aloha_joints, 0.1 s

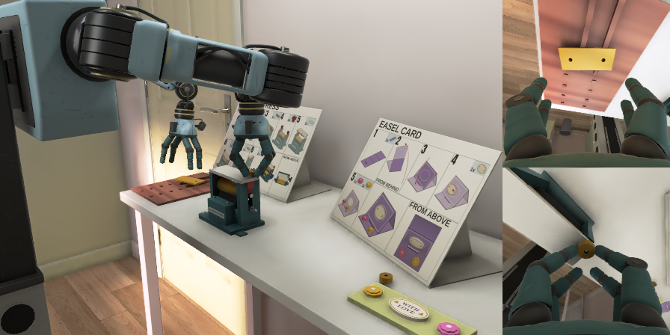R joints 75 25 -87 92 -101 93 -67, 446 -72 148, -9 -9 -99, 70 -71 0, 20, tips 19 -18 131, 19 19 131, -19 13 130, -19 -14 130. L joints 94 52 -125 83 -75 68 -51, 466 326 86, -18 -4 -98, 24 -97 0, 109, tips 19 62 131, 19 -63 131, -19 -63 131, -19 63 131. Torso joints 819. Base. Camera -228 -994 479, 57 78 -27, 80 -60 -3
[1.647, 0.899, -2.178, 1.450, -1.311, 1.180, -0.889, 0.97, 0.019, 0.062, 0.131, 0.019, -0.063, 0.131, -0.019, -0.063, 0.131, -0.019, 0.063, 0.131, 1.305, 0.431, -1.522, 1.613, -1.768, 1.630, -1.167, 0.18, 0.019, -0.018, 0.131, 0.019, 0.019, 0.131, -0.019, 0.013, 0.130, -0.019, -0.014, 0.130, 0.819, 0.000, 0.000, 0.000]

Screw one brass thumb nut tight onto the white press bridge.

[1.647, 0.899, -2.178, 1.450, -1.311, 1.180, -0.889, 0.97, 0.019, 0.062, 0.131, 0.019, -0.063, 0.131, -0.019, -0.062, 0.131, -0.019, 0.062, 0.131, 1.331, 0.429, -1.553, 1.619, -1.784, 1.622, -1.486, 0.02, 0.019, 0.011, 0.114, 0.019, -0.023, 0.102, -0.019, -0.025, 0.102, -0.019, 0.024, 0.102, 0.819, 0.000, 0.000, 0.000]
